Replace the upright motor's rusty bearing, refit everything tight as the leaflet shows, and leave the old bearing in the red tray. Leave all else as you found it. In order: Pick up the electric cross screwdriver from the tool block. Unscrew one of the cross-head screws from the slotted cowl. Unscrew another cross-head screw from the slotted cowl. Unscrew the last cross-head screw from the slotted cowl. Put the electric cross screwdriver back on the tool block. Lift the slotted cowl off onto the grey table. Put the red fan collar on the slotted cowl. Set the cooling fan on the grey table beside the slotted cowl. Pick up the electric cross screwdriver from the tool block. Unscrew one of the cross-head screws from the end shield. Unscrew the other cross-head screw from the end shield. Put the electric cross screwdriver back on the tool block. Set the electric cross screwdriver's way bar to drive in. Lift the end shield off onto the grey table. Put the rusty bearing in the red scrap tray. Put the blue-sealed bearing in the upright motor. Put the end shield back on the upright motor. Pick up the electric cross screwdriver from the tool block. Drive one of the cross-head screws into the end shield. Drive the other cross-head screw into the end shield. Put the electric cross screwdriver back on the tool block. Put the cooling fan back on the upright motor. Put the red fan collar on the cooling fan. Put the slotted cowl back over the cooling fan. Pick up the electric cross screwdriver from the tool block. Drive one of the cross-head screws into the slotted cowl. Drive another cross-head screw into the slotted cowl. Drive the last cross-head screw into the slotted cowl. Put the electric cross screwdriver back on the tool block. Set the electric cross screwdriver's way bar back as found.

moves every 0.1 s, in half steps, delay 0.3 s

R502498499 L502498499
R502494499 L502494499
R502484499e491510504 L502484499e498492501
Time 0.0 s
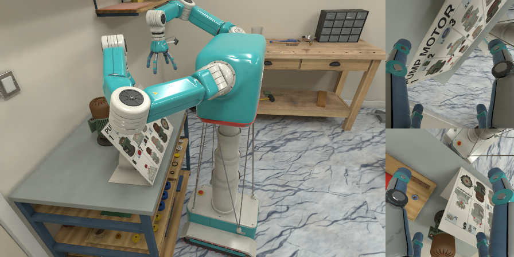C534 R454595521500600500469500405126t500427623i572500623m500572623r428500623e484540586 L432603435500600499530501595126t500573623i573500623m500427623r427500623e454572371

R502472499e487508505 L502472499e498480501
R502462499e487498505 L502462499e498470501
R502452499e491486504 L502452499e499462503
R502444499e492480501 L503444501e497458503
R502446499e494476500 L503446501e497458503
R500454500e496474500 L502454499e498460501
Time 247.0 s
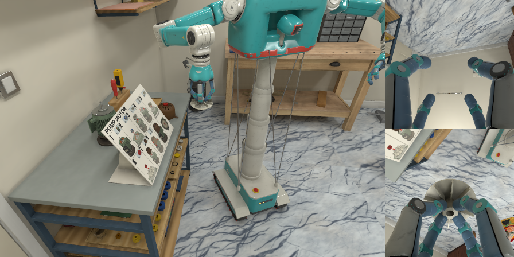C534 R497597436500600500599500483015t500486621i515500621m500514622r487500621e465553501 L700606481465570438586550509069t500542623i542500623m500459623r458500623e746548577

Ri474495483m502477485r521495487 B501420460
R499498498i474495483m503477485r521495487 L500498500 B500419461
Ri474495483m503477485r521495487 B500418464
Ri474495483m503477485r521494487 B500416469
Ri474495483m503477485r521494487 B499414472
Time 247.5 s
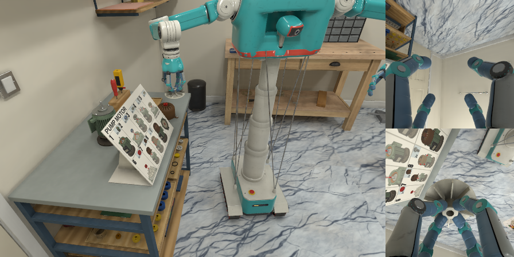C534 R472597460500600500591500459015t500486621i515500621m500514622r487500621e457553530 L679606453451570448586550488069t500542623i542500623m500459623r458500623e747548536

Rt501518489i474495483m503477485r521494487 B499413475
Rt501518489i474495483m503477485r521494487 B499412479
Rt501518489i474495483m503477485r521494487 B498410482
Rt501518489i474495482m503477485r521494487 B498409486
Ri473495482m503476484r522494486 B498409481
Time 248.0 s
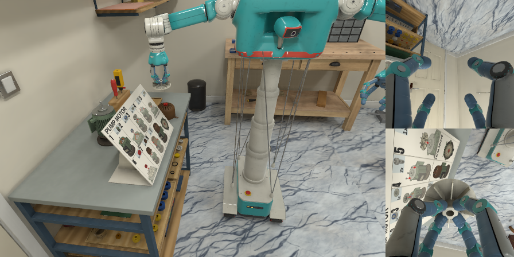C534 R457597481500600500582500443015t500486621i515500621m500514622r487500621e455553553 L659606436442570459582550472069t500542623i542500623m500459623r458500623e742548504

R500496506501500502500i473495482m503476484r522494486 B497410457
Rt501518489i474495482m503477485r521494487 B500410450
Rt501518489i474495482m503477485r521494487 B504409455
Ri473495482m503476484r522494486 B508409482
Rt501518489i474495482m503477485r521494487 B509411508
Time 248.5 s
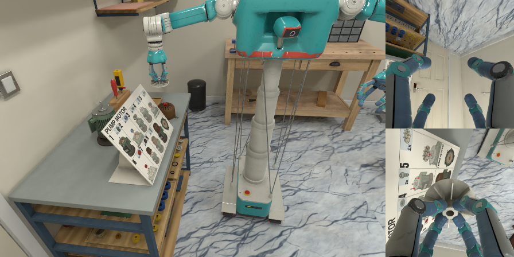C534 R455597487500600500580500440015t500486621i515500621m500514622r487500621e456553559 L655606434441570461580550469069t500542623i542500623m500459623r458500623e740548499

R511492500t501518489i474495482m503477485r521494487 L510498505500500500500 B508411516
Rt501518489i474495482m503477485r521494487 L508496510
Rt501518489i474495482m503477485r521494487
Rt501519488i473495480m503475483r522494485
Rt501518489i474495482m503477485r521494487
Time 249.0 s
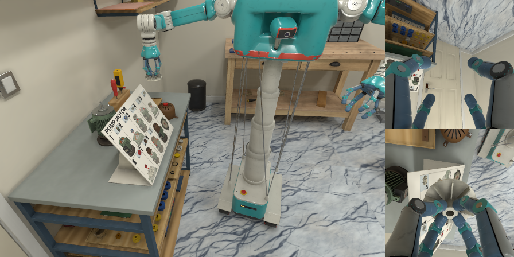C534 R446597504500600500571500430015t500486621i515500621m500514622r487500621e457553576 L638606425436571469576550458069t500542623i542500623m500459623r458500623e731548479

Rt501518489i474495482m503477485r521494487
R498498505t501518489i474495483m503477485r521494487 L496494501
Rt501518489i474495482m503477484r521494486
Rt501518489i474495482m503477484r521494486 L501500497
R506494498t501518489i474495482m503477485r521494487 L507500502
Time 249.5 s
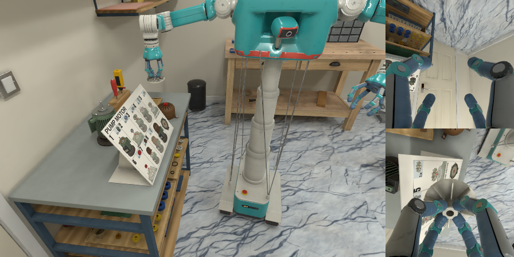C534 R448597501500600500573500432015t500486621i514500621m500514622r487500621e456553573 L642606429437571467577550461069t500542623i542500623m500459623r458500623e733548484

Rt501518489i474495483m503477485r521494487
R499498509t501518489i474495483m503477485r521494487 L498492505 B501502483
Rt501518489i474495482m503477485r521494486 B504502472
R495502498t501519488i473495480m503476483r522494485 L492500495 B504502471
Rt501518489i474495482m503477485r521494487 B505502475
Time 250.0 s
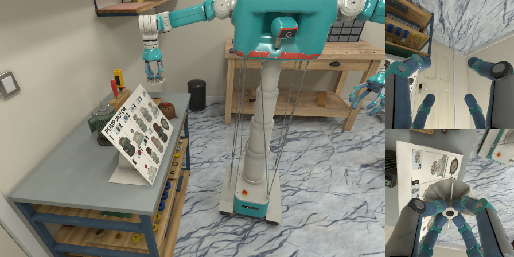C534 R450597494500600500577500436015t500486621i514500621m500514622r486500621e454553566 L647606431439571464579550464069t500542623i542500623m500459623r458500623e735548491

R503494501t501518489i474495482m503477485r521494487 B504501468
R499496503t501518489i474495482m503477485r521494486 B503501458
Rt501518489i474495482m503477485r521494487 B501500448
R499500503t501518489i474495482m503477485r521494487 B500498440
Rt501518489i474495482m503477485r521494487 B500497434
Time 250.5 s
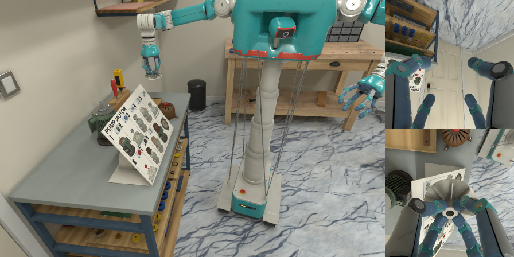C534 R444597511500600500569500428015t500486621i514500621m500514622r487500621e457553582 L633606425435571471574550456069t500542623i542500623m500459623r458500623e727548475

Rt501518489i474495482m503477485r521494487 L501496502 B501495428
Rt501518489i474494482m503477485r521494486 B500493425
Rt501518489i474494482m503477485r521494486 L496498500 B500492421
R501496504t501518489i474494482m503477485r521494487 B501490419
Rt501518489i474494482m503477485r521494487 B502487420
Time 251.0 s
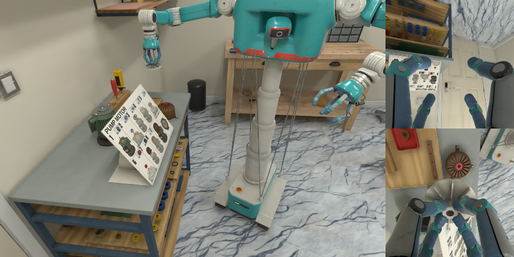C534 R440597546500600500551500414015t500486621i514500621m500514622r486500621e469553612 L605605420430571486563550440069t500542623i542500623m500459623r458500623e708548448

Rt501518489i474494482m503477485r521494487 B502485422
Rt501518489i474494482m503477485r521494487 B502484425
Rt501518489i474494482m503478485r521494487 B502483429
Rt501518489i474494482m503478485r521494486 B502480439
R499498498t501518489i474494482m503478485r521494486 B502477449
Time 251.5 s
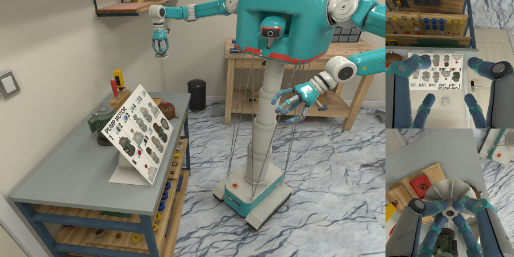C534 R447597592500600500524500403015t500486621i514500621m500514622r486500621e494553647 L568606424430571507543550425069t500542623i542500623m500459623r458500623e675548420

R497500499t501518489i474494482m503477485r521494486 B502476454
Rt501518489i474494483m503478486r521494487 B501475461
R501496497t501518489i474494483m503478486r521494487 L504498499 B500474470
Rt501518489i474494482m503478485r521494486 B499473477
Rt501518489i474494482m503478485r521494486 B499472484
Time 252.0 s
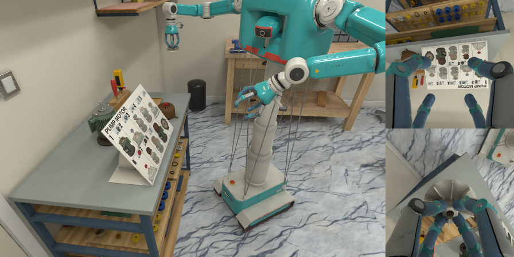C534 R461597626500600500500500400015t500486621i514500621m500514621r486500621e520553668 L538605433433571524523550417069t500542623i542500623m500459623r458500623e641548404

R500498500t501518489i474494482m503478486r521494487
Rt501518489i474494482m503478486r521494487
Rt501518489i474494482m503478486r521494487 L504498500
Rt501518489i474494482m503478486r521494487
Rt501518489i474494482m503478486r521494487
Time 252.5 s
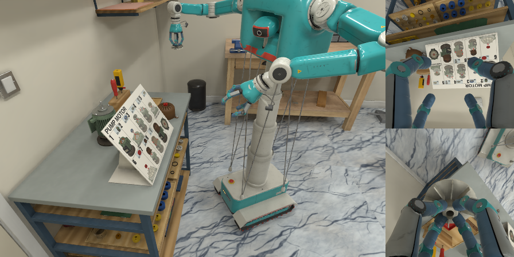C534 R466597634500600500493500400015t500486621i514500621m500514621r487500621e528553672 L529606437435571529517550415069t500542623i542500623m500459623r458500623e630548400

Rt501518489i474494482m503478486r521494487
Rt501518489i474494482m504478486r521494487
Rt501518489i474494482m504478486r521494487
Rt501518489i474494482m504478486r521494487
Rt501518489i474494482m504478486r521494487
Rt501518489i474494482m504478486r521494487 B501500501
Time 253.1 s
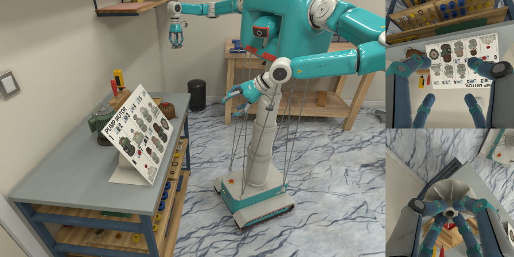C534 R466597634500600500493500400015t500486621i514500621m500514621r487500621e528553672 L530606437435571529517550415069t500542623i542500623m500459623r458500623e630548400

Rt501518489i474494482m504478486r521494487 B504500508
Rt501518489i474494482m504478486r521494487 B508500516
Rt501518489i474494482m504478486r521494487 B514501530
R499498498t501518489i474494482m504478486r521494487 L500498500 B520501551
R498498494t501518489i474494482m504478486r521494487 L501500497 B526503564
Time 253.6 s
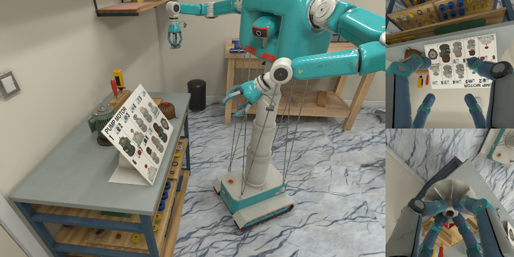C534 R463597632500600500494500400015t500486621i514500621m500514621r487500621e525553671 L529606436435571528518550415069t500542623i542500623m500459623r458500623e630548400

Rt501518489i474494482m504478486r521494487 L502500495 B531504574
R497498497t501518489i474494482m504478486r521494487 B535505581
R497498499t501518489i474494482m504478486r521494487 B539507582
Rt501518489i474494482m504478486r521494487 B541510580
Rt501518489i474494482m504478486r521494487 B542511572
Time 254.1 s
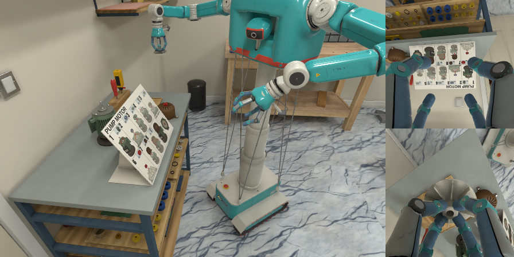C534 R438597601500600500511500401015t500486621i514500621m500514621r486500621e496553653 L537606419431571516533550420069t500542623i542500623m500459623r458500623e640548401

Rt501518489i474494482m504478486r521494487 B542511564
R501498504t501518489i474494482m504478486r521494487 B540513552
Rt501518489i474494482m504478486r521494487 B536515545
R503496501t501518489i474494482m504478486r521494486 L500498500 B531516538
Rt501518489i474494482m504478486r521494486 B527517529
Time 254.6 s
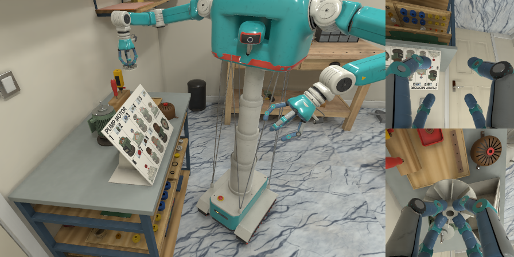C534 R407597535500600500543500410015t500486621i514500621m500514621r486500621e445553603 L560606396430571493557550435069t500542623i542500623m500459623r458500623e664548413

Rt501518489i474494482m504478486r521494486 B522519519
R501498504t501518489i474494482m504478486r521494487 B515520509
R501498504t501518489i474494482m504478486r521494487 B508521497
R503496507t501518489i474494482m504478486r521494486 L501496504
Rt501518489i474494482m504478486r521494486
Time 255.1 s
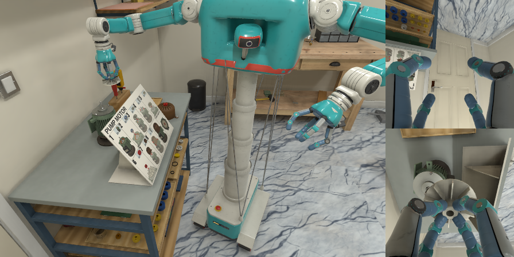C534 R397597492500600500559500419015t500486621i514500621m500514621r487500621e421553563 L574606384432571480568550447069t500542623i542500623m500459623r458500623e674548421

Rt501519488i473494481m504477485r522494486
Rt501518489i474494482m504478486r521493486
Rt501518489i474494482m504478486r521493486
Rt501518489i474494482m504478486r521493486
Rt501518489i474494482m504478486r521493486
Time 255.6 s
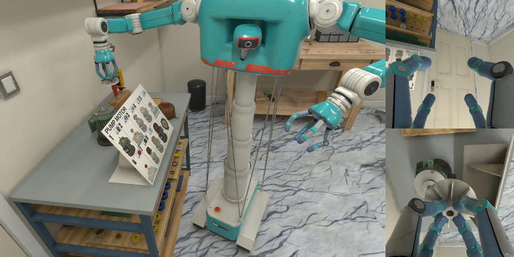C534 R397597494500600500558500418015t500486621i514500621m500514621r487500621e420553562 L572606382432571481567550446069t500542623i542500623m500459623r458500623e672548418

Rt501518489i474494482m504478487r521493487
Rt501518489i474494482m504478487r521493487
Rt501518489i474494482m504478487r521493487
R498500501t501518489i474494482m504478486r521493487 B500500500
R489510500t501518489i474494482m504478486r521493487
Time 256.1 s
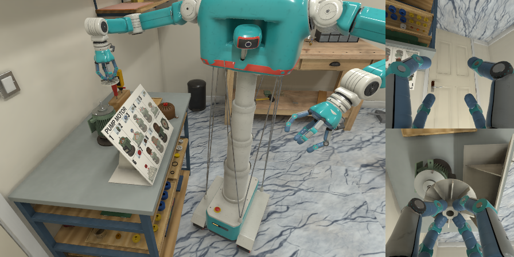C534 R397597494500600500558500418015t500486621i514500621m500514622r487500621e420553562 L571606382432571481567550445069t500542623i542500623m500459623r458500623e672548418

R476524494500498500500t501518489i474494482m504478486r521493487
R460542489t501518489i474494482m504478486r521493487 L503498503
R448558487500496500500t501518489i474494482m504478486r521493487 L507496506
R441568486500496500500t501519488i473494481m504477485r522493486
R448564487t501521486i470494477m504474482r525494482
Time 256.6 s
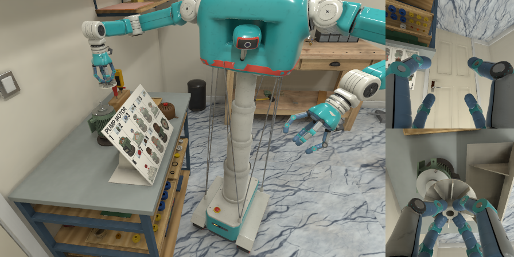C534 R392601493500600500558500419015t500486621i514500621m500514622r486500622e420555561 L570606381432571481567550445069t500542623i542500623m500459623r458500623e671548417

R468548495t501524483i467495473m504471478r528494478
R488528502t501525482i466495471m504469476r530494476
R498510507t501522485i466495472m504470477r529494478 L501496504
R501502508t501516491i473494481m504477485r522493486 L498496501
Rt501515492i475494483m504479486r520493487
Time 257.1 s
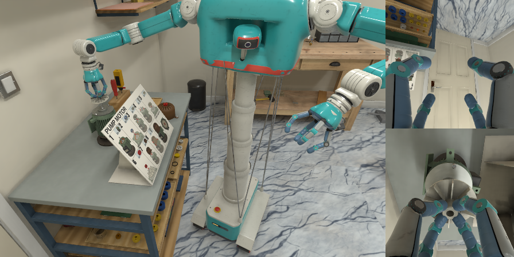C534 R381617489501600500560500420014t500486621i514500621m500514621r487500621e420562551 L572606382432571481567550446069t500542623i542500623m500459623r458500623e673547418

Rt501515491i474494482m504479486r520493487
Rt501519489i474494482m504479487r520493487 L501498502
R500502500t501519488i474494482m504479487r521493487
R499508498t501519488i474494482m504479487r521493487 L501498502
R499510498t501519488i474494482m504479487r521493487
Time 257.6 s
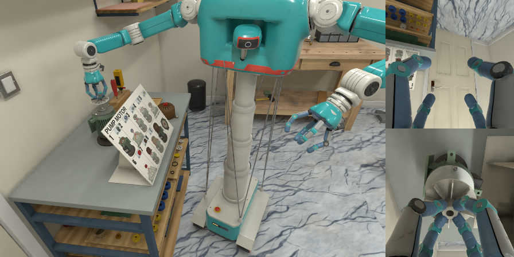C534 R381619490500600500560500420015t500486622i514500621m500514621r486500621e420563551 L571606382432571481567550446069t500542623i542500623m500459623r458500623e672548418

R500508500t501519488i474494482m504479487r521493487
R503504501t501519488i474494482m504479486r521493486
Rt501519488i474494482m504479487r521493487
Rt501519488i474494482m504479487r521493487
Rt501519488i474494482m504479487r521493487
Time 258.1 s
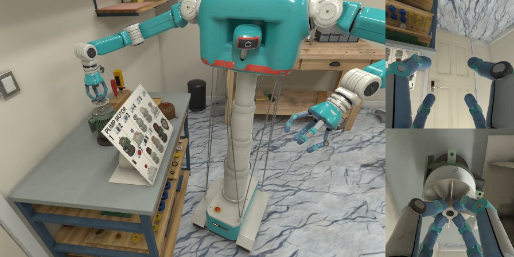C534 R380621490500600500560500420015t500486622i514500621m500514621r486500621e421564551 L571606382432571481567550446069t500542623i542500623m500459623r458500623e672548418

Rt501519488i474494482m504479487r521493487
Rt501519489i474494482m504479487r521493487
Rt501518489i474494482m504479487r521493487
R503498501t501518489i474494482m504479487r521493487
Rt501518489i474494482m504479487r521493487
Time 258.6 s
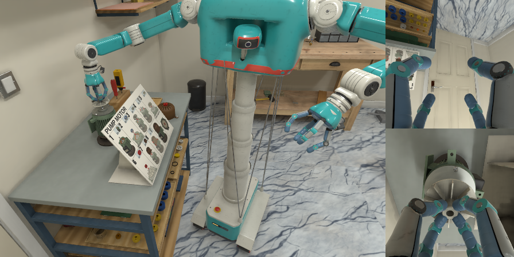C534 R380621490500600500560500420015t500486622i514500621m500514621r486500621e421564551 L571606382432571481567550446069t500542623i542500623m500459623r458500623e672548418

Rt501518489i473494481m504478486r522493486
Rt501521486i470494477m504474482r525494482
Rt501524483i466495472m504470477r529494477
R503504501t501524483i466495471m504470476r530494476
R503512501t501522484i466495471m504470477r530494477
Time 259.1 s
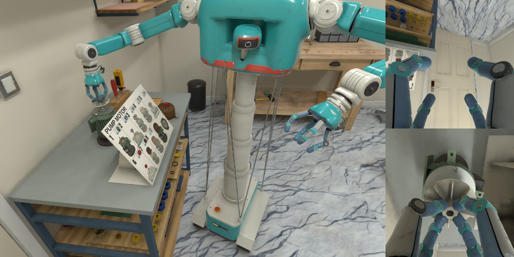C534 R381621490500600500560500420015t500486622i514500621m500514621r486500621e421564551 L571606382432571481567550446069t500542623i542500623m500459623r458500623e672548418

R502520499t501522484i466495472m504470477r529494477
R502526499t501521486i468497475m502472480r528497479
R500524500t500510495i484498492m502486493r513498493
R501516502t500499500i500500501m500500501r500500501
R502508499t500498500i501500500m500502500r498500500
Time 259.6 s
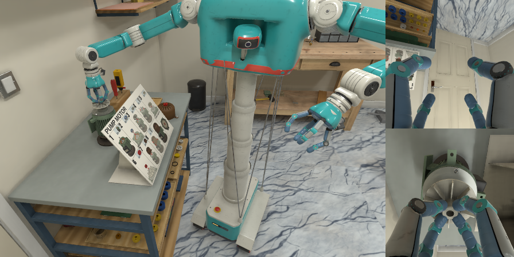C534 R381625490500600500560500420014t500486621i514500621m500514621r487500621e421565550 L571606382432571481567550446069t500542623i542500623m500459623r458500623e672548418

Rt500497500i502500500m500503500r497500500
Rt500497499i503500499m500504499r497500499
Rt500495500i506500500m500506500r494500500
Rt500494501i508500501m500509501r492500501
Ri509500502m500510502r490500502
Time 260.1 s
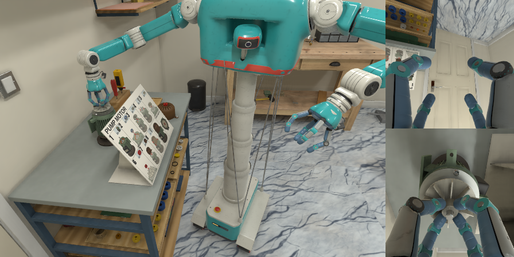C534 R381628490500600500560500420020t500483622i516500622m500516621r484500622e422567550 L572606382432571481567550446069t500542623i542500623m500459623r458500623e672548418

Rt500496501i511500502m500510502r490500502
R500490504i510500502m500509502r491500502
R500478504500498500500i509500502m500507502r492500502
R501462508i502500501m500500501r498500501
R506448515i497500500m500496500r503500500
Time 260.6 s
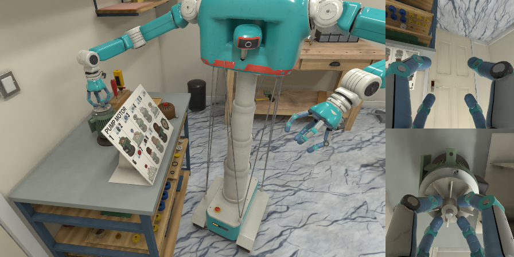C534 R381628490500600500560500420036t500476623i524500622m500526622r475500622e422567550 L572606382432571481567550446069t500542623i542500623m500459623r458500623e672548418

R510456539i495500500
R518478566
R525494589
R526498599
R528500603
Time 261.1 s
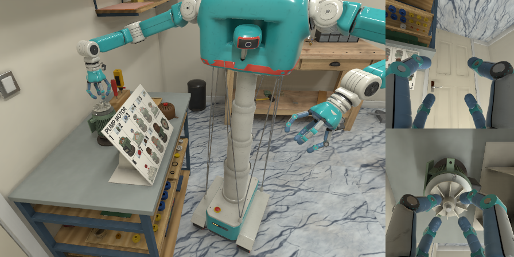C534 R382619496500600500561500421038t500475623i527500623m500526624r473500623e421562556 L571606382432571481567550446069t500542623i542500623m500459623r458500623e672548418

R529500600
R535502598
R543508597
R555514588
R567522577
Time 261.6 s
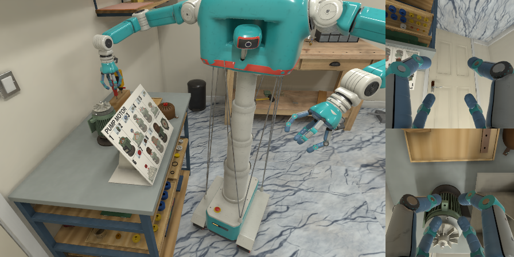C534 R390619522500600499561500421037t500475623i525500623m500526623r474500623e427552580 L571606382432571481567550446069t500542623i542500623m500459623r458500623e672548418

R577528559
R586534542
R591536526
R596538515
R595540509
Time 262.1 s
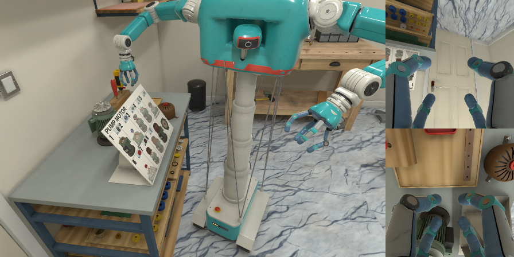C534 R407625542500600499561500421037t500475623i525500623m500526623r474500623e440545600 L571606382432571481567550446069t500542623i542500623m500459623r458500623e672548418

R595540507e536532523
R594542505
R592546506500502500500
R579554505
R562562505
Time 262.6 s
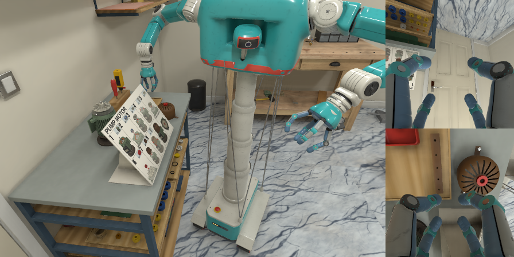C534 R433636545500600500561500421037t500475623i525500623m500526623r474500623e451550608 L571606382432571481567550446069t500542623i542500623m500459623r458500623e672548418

R539554502
R518538502
R505520502
hold
hold
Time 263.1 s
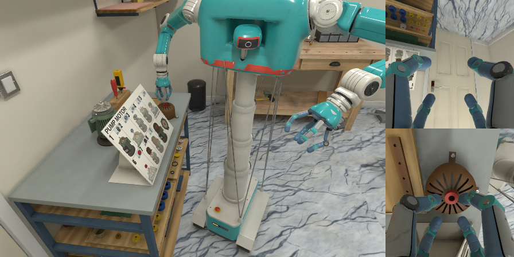C534 R450651546500600500560500420037t500475623i525500623m500526623r474500623e460563610 L572606382432571481567550446069t500542623i542500623m500459623r458500623e672548418

R500512500
R501526497t500504500i495500500m500495500r505500500
R501532497t500505500m500494500
R499528498i495500500r505500500
R500516500t500505500i494500500m500494500r506500500
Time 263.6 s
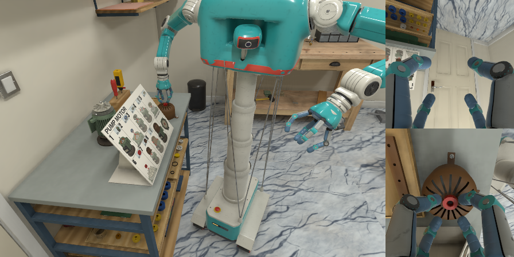C534 R450655546500600500560500420037t500475623i525500623m500526623r474500623e461566609 L572606382432571481567550446069t500542623i542500623m500459623r458500623e672548418

Rt500505500i494500500m500494500r505500500e509508501
Rt500502499i496500498m500495498r504500498
Rt500510496i485500493m500484493r515500493
R500500500t500512494i482500491m500481490r518500491
Rt500514493i481500490m500481489r519500490
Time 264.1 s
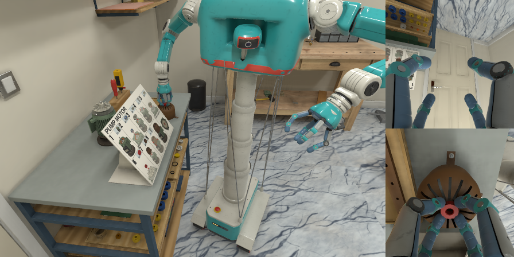C534 R450660546500600500560500420022t500483623i518500623m500518624r482500624e462570608 L572606382432571481567550446069t500542623i542500623m500459623r458500623e672548418

R500496500i481500490m500480489r519500490
R500484500i482500490m500481489
R498466501m500482490r518500490
R489440500t500512494i483500491r517500491
R477418500i484500491m500483491
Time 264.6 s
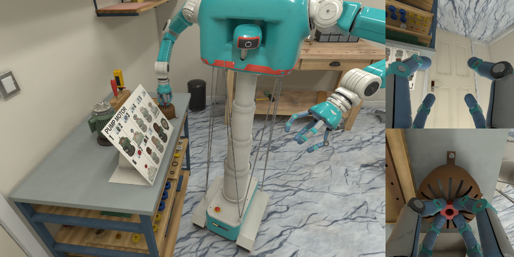C534 R450660546500600500560500420018t500484622i515500622m500515622r484500622e462570608 L572606382432571481567550446069t500542623i542500623m500459623r458500623e672548418

R454414498
R432420496t500511494r516500492
R414434494e462446491
R406446495e467460487
R402450494e467470480
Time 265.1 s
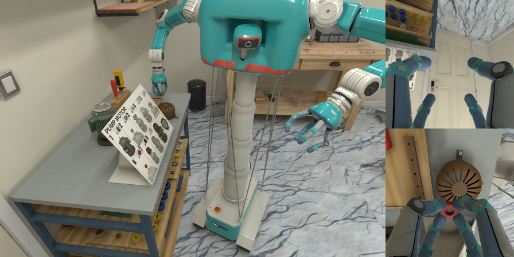C534 R443642546500600500560500420018t500484622i515500622m500515622r484500622e456558610 L572606382432571481567550446069t500542623i542500623m500459623r458500623e672548418

R402452494
R400452489
R401454481
R408458464
R416466446
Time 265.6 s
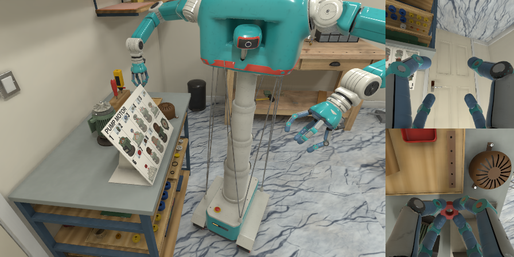C534 R417627544500600500560500420018t500484622i515500622m500515622r484500622e447546605 L571606382432571481567550445069t500542623i542500623m500459623r458500623e672548418

R429476430
R445482420
R456490412
R464494404
R470498396
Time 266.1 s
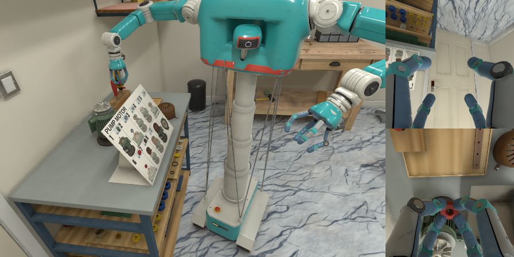C534 R394619530500600500560500420018t500484622i515500622m500515622r484500622e433544591 L571606382432571481567550446069t500542623i542500623m500459623r458500623e672548418

R471498393
R473498395t500512494i484499492r516499492
R475500405
R483508432
R490518463
